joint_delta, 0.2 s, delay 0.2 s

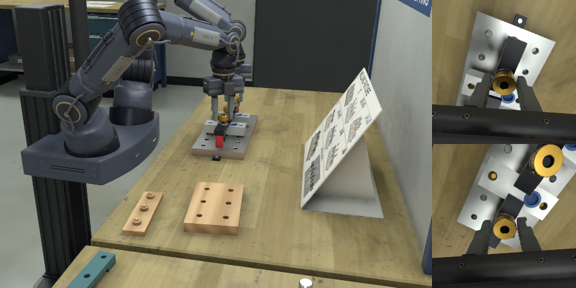R joints -2 44 45 94 -46 75 -64, 432 -9 107, 0 0 -100, 79 61 0, 38. L joints -59 36 -68 106 15 58 96, 422 188 107, 0 0 -100, 95 30 0, 38. Torso joints 449. Base. Camera 741 -1312 559, -23 90 -38, 97 25 1

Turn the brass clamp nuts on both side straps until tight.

R554548600501430550030500 L456601380501638540897500 B500500500
